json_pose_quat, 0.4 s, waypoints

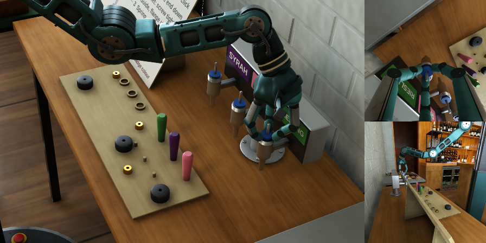R 636 143 182, 0 -2 -100, -96 29 -1, 21, tips 0 -16 152, 20 11 152, -15 8 152. Base. Camera 709 -799 1010, -20 72 -66, 95 30 4
{"arm": {"position": [0.636, 0.143, 0.182], "rotation": [0.005, 0.596, -0.803, 0.007], "gripper": 0.021, "thumb": [0.000, -0.016, 0.152], "index": [0.020, 0.011, 0.152], "middle": [-0.015, 0.008, 0.152]}, "base": [0.000, 0.000, 0.000]}

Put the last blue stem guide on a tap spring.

{"arm": {"position": [0.627, 0.139, 0.199], "gripper": 0.026, "thumb": [0.000, -0.020, 0.152], "index": [0.023, 0.013, 0.153], "middle": [-0.017, 0.010, 0.152]}, "base": [0.000, 0.000, 0.001]}
